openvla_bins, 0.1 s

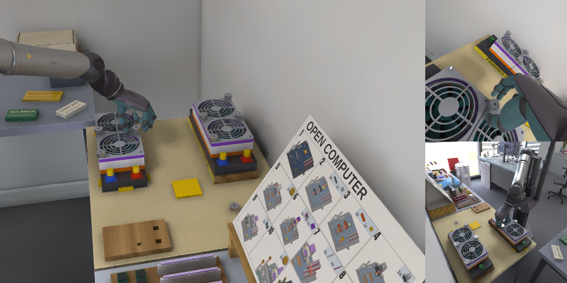R -219 -41 1438, -3 85 53, 93 -17 34, 36, tips 15 21 124, 24 72 125, 6 72 125, -10 40 65, -21 39 59. Base. Camera 848, 2 -84 -54

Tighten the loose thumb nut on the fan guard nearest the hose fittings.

128 128 128 128 104 112 95 128 128 128 128 128 128 128 128 128 128 128 128 128 128 128 128 128 128
